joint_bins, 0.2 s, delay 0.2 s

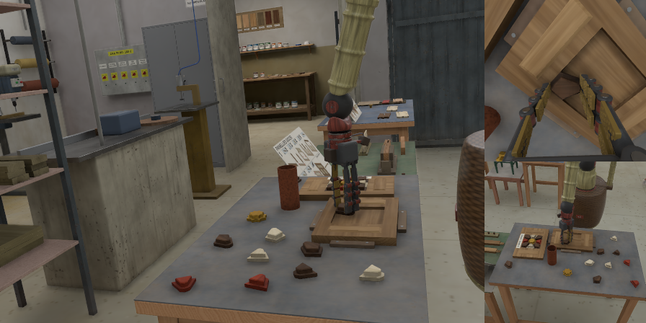R joints 6 21 41 101 0 18 -58, 491 -50 42, -1 0 -100, -78 62 1, 51. Torso joints 312. Base. Camera 171 1156 469, 45 -86 -22, -89 -44 -11

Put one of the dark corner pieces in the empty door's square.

128 128 128 128 128 128 128 127 128 128 128 128
